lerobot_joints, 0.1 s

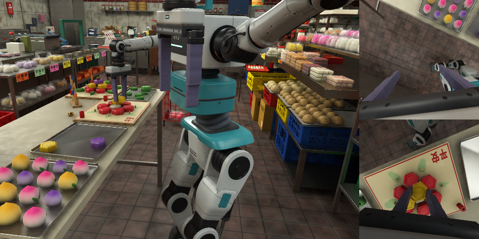R joints 109 107 -118 129 -100 86 -95, 263 -440 87, 0 1 -100, 88 47 0, 45. L joints 9 117 8 113 122 -95 25, 325 407 323, 0 0 -100, 0 -100 0, 128. Torso joints 377. Base. Camera 562 933 467, -40 -85 -34, -91 41 2
{"right_j1.pos": 109.3, "right_j2.pos": 107.5, "right_j3.pos": -117.8, "right_j4.pos": 129.3, "right_j5.pos": -100.0, "right_j6.pos": 86.4, "right_j7.pos": -94.9, "right_grip.pos": 35, "left_j1.pos": 9.1, "left_j2.pos": 117.2, "left_j3.pos": 8.2, "left_j4.pos": 113.4, "left_j5.pos": 121.8, "left_j6.pos": -94.5, "left_j7.pos": 24.6, "left_grip.pos": 100, "t1.pos": 377.2, "forward.pos": 0.0, "left.pos": 0.0, "turn_left.pos": 0.0}

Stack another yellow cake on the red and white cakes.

{"right_j1.pos": 107.4, "right_j2.pos": 106.7, "right_j3.pos": -120.2, "right_j4.pos": 128.4, "right_j5.pos": -102.0, "right_j6.pos": 82.5, "right_j7.pos": -94.6, "right_grip.pos": 34, "left_j1.pos": 9.1, "left_j2.pos": 117.2, "left_j3.pos": 8.2, "left_j4.pos": 113.4, "left_j5.pos": 121.8, "left_j6.pos": -94.5, "left_j7.pos": 24.6, "left_grip.pos": 100, "t1.pos": 377.2, "forward.pos": 0.0, "left.pos": 0.0, "turn_left.pos": 0.0}
